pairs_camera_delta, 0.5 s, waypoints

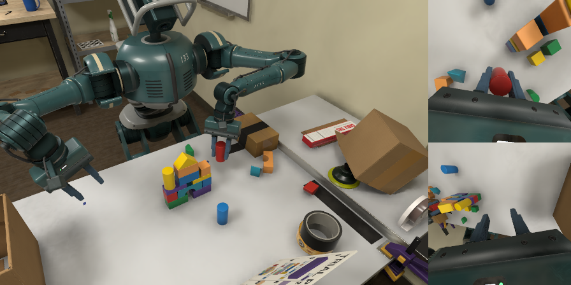R -295 104 682, 24 61 76, -71 64 -29, 46. L 21 39 972, -8 90 42, -95 -20 24, 33. Base. Camera 744, 0 -78 -63

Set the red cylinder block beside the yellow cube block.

R: position x=+0 y=+0 z=+0 | L: position x=-75 y=+31 z=+39 rotation rx=-0.4 ry=+19.8 rz=+16.1 grip=-33 | base forward=+0 left=+0 turn_left=+0.0
